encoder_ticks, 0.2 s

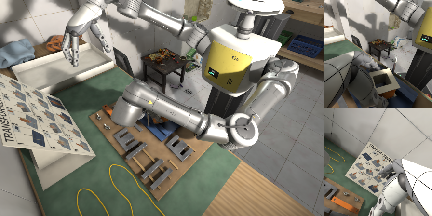R joints 103 61 -59 73 -98 91 -145, 691 -210 326, 0 0 -100, 100 0 0, 104, tips 9 -10 133, 25 112 135, 7 113 135, -11 113 131. L joints 82 23 -50 70 127 -105 -28, 546 -35 82, -52 25 -82, 43 90 0, 73, tips 11 -6 134, 26 -95 135, 7 -95 135, -11 -43 71. Torso joints 565. Base. Camera 844 303 602, -46 -49 -74, -75 66 3
3223,2740,1372,2878,928,3081,394,104,9,-10,133,25,112,135,7,113,135,-11,113,131,2980,2306,1482,2848,3496,856,1726,73,11,-6,134,26,-95,135,7,-95,135,-11,-43,71,565,0,0,2048

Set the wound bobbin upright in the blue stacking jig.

3224,2740,1372,2878,928,3081,394,104,9,-10,133,25,112,135,7,113,135,-11,113,131,2977,2305,1481,2849,3491,859,1724,73,11,-7,134,26,-95,136,7,-95,135,-11,-43,70,565,0,0,2048
